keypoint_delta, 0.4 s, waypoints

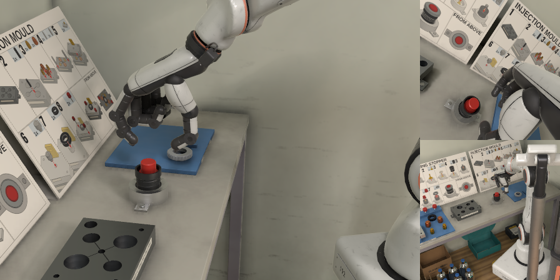R -91 450 983, -1 100 0, -97 -1 25, 39, tips 21 27 162, 21 112 164, 8 62 105, -14 57 93, -30 55 84. Camera 542, 1 41 91, 100 -2 0

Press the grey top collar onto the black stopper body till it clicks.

R521505564493499495507499506t500502499i501494499m500500500r500500500l500500501
